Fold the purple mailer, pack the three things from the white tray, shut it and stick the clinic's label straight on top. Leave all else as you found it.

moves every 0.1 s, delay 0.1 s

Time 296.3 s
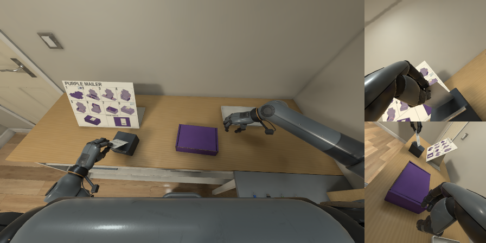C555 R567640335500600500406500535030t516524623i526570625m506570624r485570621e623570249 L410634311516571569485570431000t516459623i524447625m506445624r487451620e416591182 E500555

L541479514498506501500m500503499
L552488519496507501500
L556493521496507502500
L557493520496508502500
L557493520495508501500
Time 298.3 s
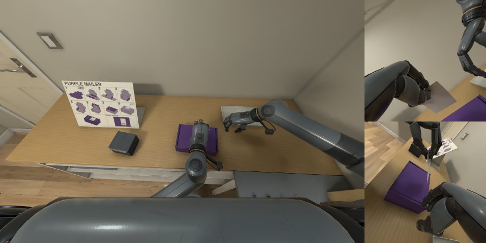C555 R567640334500600500406500535030t516524623i526570625m506570624r485570621e623570249 L525624327511571570489571430000t517459623i524447625m506446624r487451620e442621230 E500555

L500500500500501500500
hold
L499501502
L499509508500500499500
L500517515500499499500
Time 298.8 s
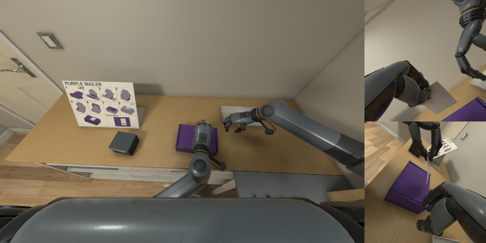C555 R567640335500600500406500535030t516524623i526570625m506570624r485570621e623570249 L526624328511571570490571430000t517459623i524447625m506446624r487451620e443621231 E500555

L500521519500499499500
L499521517499499498500
L499520506
L499517495
L498516487
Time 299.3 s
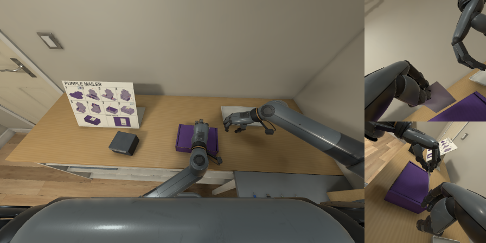C555 R567640334500600500406500535030t516524623i526570625m506570624r485570621e623570249 L526635335511571570493570429000t517459623i524447625m506446624r487451620e443622236 E500555

R498500500 L497516484
R488500502 L498517484
R476501504 L498518486
R462502507 L499518489
R452502508 L499517491
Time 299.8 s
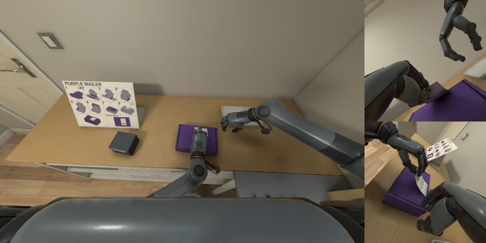C555 R562641336500600500406500535030t516524623i526570625m506570624r485570621e622572252 L525644328511571570493571429000t517459623i524447625m506446624r487451620e439622234 E500555

R448502509 L499510495
R448503509500499500500 L499504499
R451505508
R457508507
R472517505
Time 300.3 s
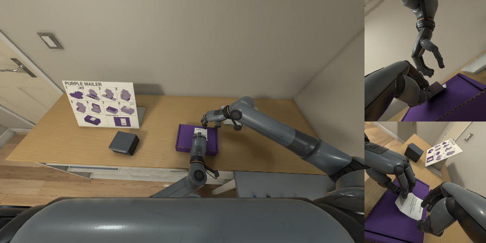C555 R536643340500600499406500534030t516524623i526570625m506570624r485570621e612584264 L525649325511571570493570429000t517459623i524447625m506446624r487451620e438622234 E500555

R487525502
R497524500
R500518500
R500513500
R500511500
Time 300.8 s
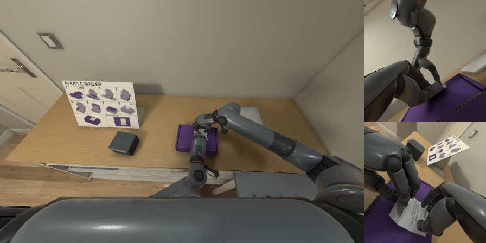C555 R528653342500600500406500534030t516524623i526570625m506570624r485570621e605591268 L525649325511571570493570429000t517459623i524447625m506446624r487451620e438622234 E500555

hold
R501506499
hold
L500500500
Lt501495498i500503498
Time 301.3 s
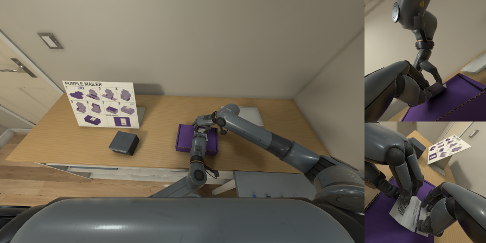C555 R528655342500600500406500534030t517523623i526570625m506570624r485570621e605592268 L525649326511571570493570429000t517459623i524447625m506446624r487451620e438622234 E500555

Rm500501501 Lt500498499i500501499m500501499
Lt500501500i500499500m500499500r500499500
Lt500501500m500498500r500498500
Lt500502500i500498500m500498500r500497500
Lt500503500i500497500m500497500r500497500
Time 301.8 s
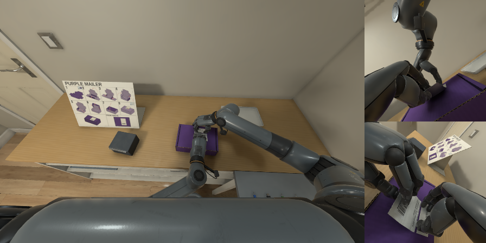C555 R528655342500600500406500534030t517523623i526570625m506570624r485570621e605592268 L525649325511571570493570429000t517461623i524446624m506445624r487450620e438622234 E500555

Lt500506500i501493500m500494500r499493500
Rt500501501 Lt500512500i501490500m500490500r499486501
Lt500512500m500493501
Rm500502501 Lt500511500m500496501
R501505499
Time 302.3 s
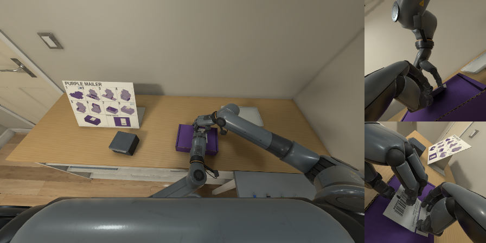C555 R528655342500600500406500534030t517524624i526570625m506570625r485570621e605592268 L525649326511571570493570429019t517471623i525436624m506435624r486437621e438622234 E500555

Lm500499500r500499500
hold
Rt500500499 Lt500501500
Lt500499500i500499500
Lt500498500
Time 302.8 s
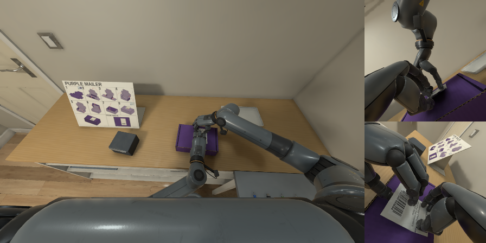C555 R528655342500600500406500534030t517524624i526570625m506570625r485570621e605592268 L525649326511571570493571429026t517477623i525435624m506434624r486434621e438622234 E500555

Lt500496500
hold
Rm500502501 L500500500
L499497494t500499500
L499495488
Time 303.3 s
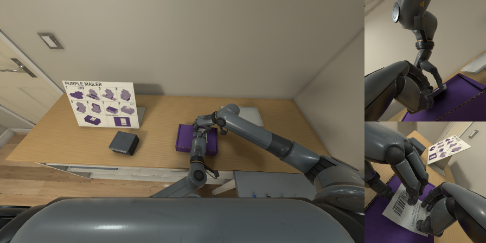C555 R528655342500600501406500534030t517523623i526570625m506570624r485570621e605592268 L525648325511571570493570429023t517473623i525434624m506434624r486434621e438622234 E500555

L499496483
L500499479501500501500
L501505472
L504511465500501501500
Rm500503501 L504518466500501501500
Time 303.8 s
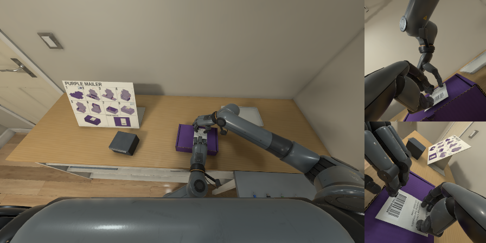C555 R528655342500600501406500534030t517523623i526570625m506570624r485570621e605592268 L525648314511571570492571430023t517473623i525434624m506434624r486434621e436621228 E500555

Rt499501500 L503524473500500502500
L503531488
L502533502500500500500
L501527509
Rt500501501 L501518510
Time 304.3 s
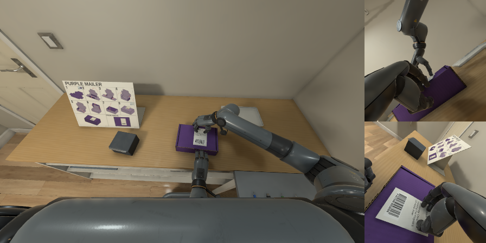C555 R528655342500600501406500534030t517524623i526570625m506570624r485570621e605592268 L526661304509570571491571430023t517473623i525434624m506434624r486434621e437621227 E500555

L501509507
hold
Rm500502501
hold
Rm500501501
Rt500500499
hold
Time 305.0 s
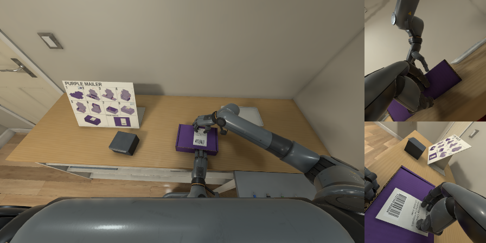C555 R528655342500600500406500534030t517524624i526570625m506570625r485570621e605592268 L527666307510570570491571430023t517473623i525434624m506434624r486434621e439621230 E500555

L500501502
hold
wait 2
R500505495
R499505487
R499505480
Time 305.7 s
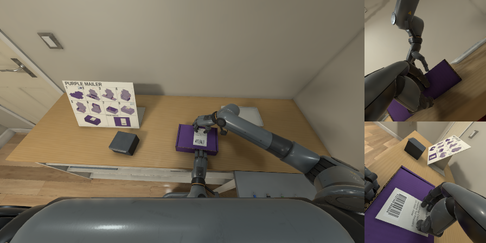C555 R528655342500600501406499534030t516524623i526570625m506570625r485570621e605592267 L527666307510570570491571430023t517473623i525434624m506434624r486434621e439621230 E500555

R499505477t500500501 Lm500499501
R498505476
R498505477t501499501
R498505477t501499500
R498505477t502498500 Lm500498500
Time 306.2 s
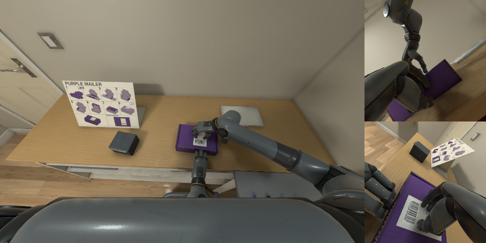C555 R526655331500600501406499534029t516525624i526570625m506571625r485570621e608592260 L527666307510570570491571430023t517473623i525434624m506435625r486434621e439621230 E500555

R498505477t501499500
R498505478t501499500m500501500
R499504483 Lm500498501
L500500501
hold
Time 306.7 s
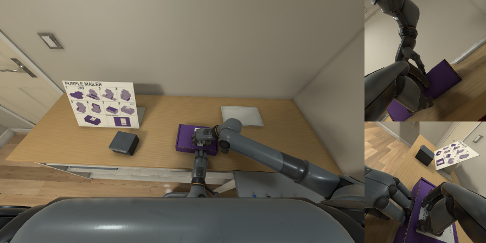C555 R525656321500600501406500534030t517524624i526570625m506571624r485570621e611592254 L527666307510570570491571430023t517473623i525434624m506434624r486434621e439621230 E500555

hold
R501492499 L498490493
R502479498m500500501 L494479486499501500500
R510468498500503501500 L482471489496502501500
R520466495501507501500m500499500 L469467498493503502500m500501499
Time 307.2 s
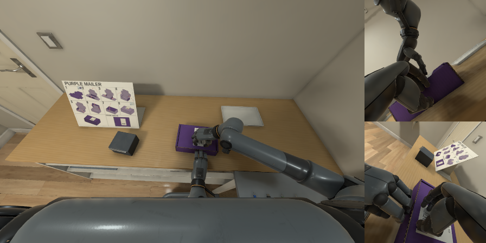C555 R525651320500600500406500534031t517523624i526570625m506571625r485570621e612590253 L525662303510571570490570430023t517473623i525434624m506433625r486434621e436621226 E500555

R531472492501512502500 L461465504491505502500
R540479492501515502500 L459465507490505502500
R544482491501516502500 L460465508490504503500
R544482491501516502500e516453463 L460466509491504503500
R543483491501516502500e510453465 L461467509491505502500
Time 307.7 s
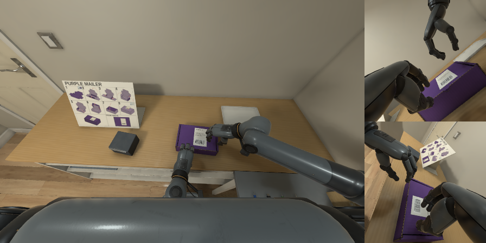C555 R543637317497600503416496554030t517523624i526570625m506570625r485570621e623572238 L506644305512582555481557420023t517473623i525434624m506434624r486434621e417614215 E500555

R539484492500515502500e506455467 L462468509491504502500
R532486493500512502500e501467471 L468473507492503502500
R525490495501509501500e498480478 L476480505494503502500
R515495497500505500500 L487489503
R506498499
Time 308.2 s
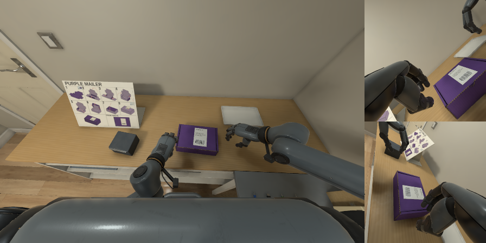C555 R561629312494600506431491572030t517523624i526570625m506570625r485570621e626552222 L488629308514590541472543414023t517473623i525434624m506434624r486434621e401605217 E500555

hold
hold
L500500500
hold
hold
L500499499
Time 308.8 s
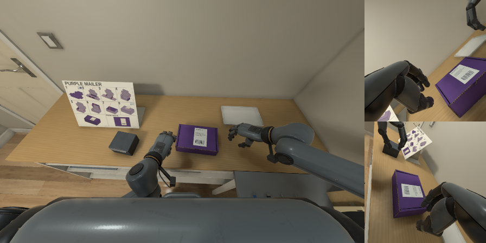C555 R563628312494600505432492573030t517523624i526570625m506570625r485570621e625551221 L487628309513590541472543414023t517473623i525434624m506434624r486434621e400605217 E500555

hold
hold
hold
hold
hold
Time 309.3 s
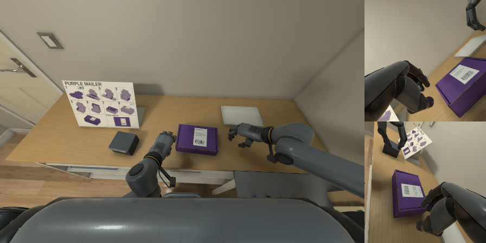C555 R563628312494600505432492573030t517523624i526570625m506570625r485570621e625551221 L487628308513590541472543414023t517473623i525434624m506434624r486434621e400605217 E500555

hold
hold
hold
hold
hold
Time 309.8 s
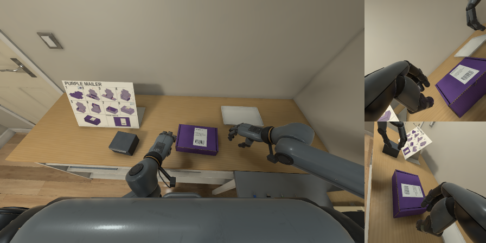C555 R563628312494600505432492573030t517523624i526570625m506570625r485570621e625551221 L487628308513590541472543414023t517473623i525434624m506434624r486434621e400605217 E500555

done
